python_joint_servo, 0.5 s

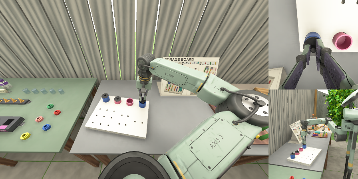R joints 67 105 -81 115 -73 92 -121, 652 -56 108, 0 0 -100, 18 98 0, 11. Torso joints 618. Base. Head 0 42. Camera 239 0 554, 74 0 -67, 0 -100 0
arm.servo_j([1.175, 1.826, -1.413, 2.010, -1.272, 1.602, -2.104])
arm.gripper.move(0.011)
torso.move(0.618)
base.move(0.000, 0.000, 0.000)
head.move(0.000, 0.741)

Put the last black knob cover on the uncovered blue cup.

arm.servo_j([1.178, 1.807, -1.438, 2.022, -1.299, 1.585, -2.103])
arm.gripper.move(0.026)
head.move(0.002, 0.741)
